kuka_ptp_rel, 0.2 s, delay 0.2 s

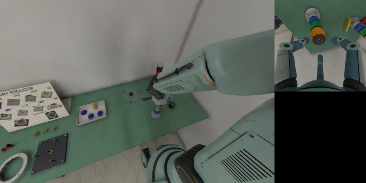R joints -15 -1 140 -43 36 86, 314 -7 221, 18 -33 -93, 79 -51 34, 67, tips 0 -41 147, 36 21 146, -36 21 147. Torso joints 286. Base. Camera 44 198 748, 58 -10 -81, -17 -99 0

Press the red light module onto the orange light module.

PTP_REL {A1 8.81, A2 0.71, A3 -1.72, A4 2.57, A5 -8.61, A6 -4.79}
GRIP(60.7)
SET_thumb({thumb_x 0.0, thumb_y 0.8, thumb_z 0.8})
SET_index({index_x -0.1, index_y -0.1, index_z -0.8})
SET_middle({middle_x -0.7, middle_y -0.2, middle_z 0.0})
